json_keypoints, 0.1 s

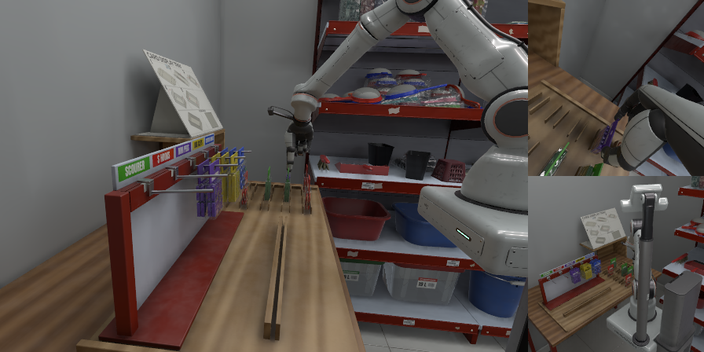R 525 -504 128, 6 1 -100, 2 -100 -1, 41, tips 21 22 177, 21 109 178, 9 62 96, -14 57 86, -30 57 78. Base. Camera 518 644 356, 9 -97 -24, -99 -10 4
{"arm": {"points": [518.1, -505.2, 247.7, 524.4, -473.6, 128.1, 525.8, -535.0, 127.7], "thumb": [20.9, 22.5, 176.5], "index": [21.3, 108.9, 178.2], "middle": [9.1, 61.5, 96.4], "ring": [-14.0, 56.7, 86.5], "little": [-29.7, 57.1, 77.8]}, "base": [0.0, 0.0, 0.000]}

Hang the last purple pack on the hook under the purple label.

{"arm": {"points": [518.3, -505.5, 258.4, 524.7, -481.4, 138.8, 525.8, -527.8, 138.5], "thumb": [21.6, 33.3, 175.5], "index": [22.3, 98.4, 177.1], "middle": [9.1, 61.5, 92.4], "ring": [-14.0, 57.7, 82.5], "little": [-29.7, 57.1, 74.8]}, "base": [-0.1, -0.1, 0.000]}
